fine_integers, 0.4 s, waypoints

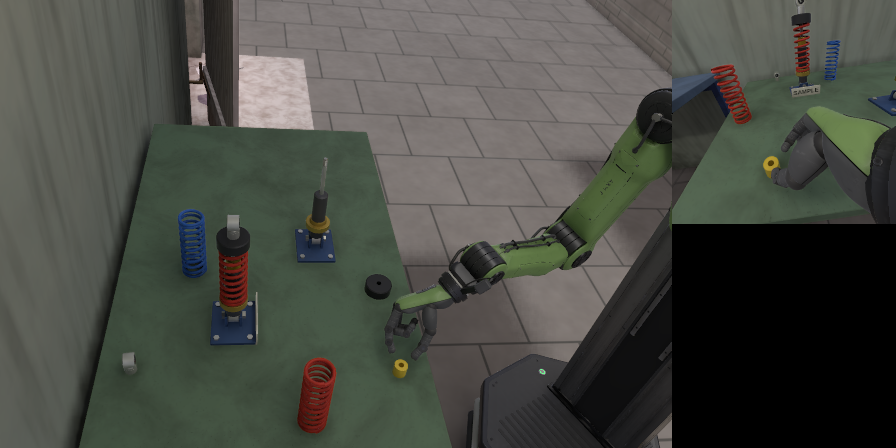R 586 -180 42, 46 45 -77, 70 -72 0, 16, tips 16 25 123, 16 69 124, 6 43 73, -10 40 65. Base. Camera 1123 253 916, -46 -60 -66, -85 52 11
58636,-17998,4153,-25284,-10277,-9208,1582,1559,2543,12348,1586,6904,12430,631,4348,7302,-1007,4030,6482,0,0,0

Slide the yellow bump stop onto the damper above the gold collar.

60073,-16708,1914,-25088,-10581,-9136,1201,1468,2829,12425,1495,6506,12518,631,4348,7402,-1007,4030,6582,20,0,-1
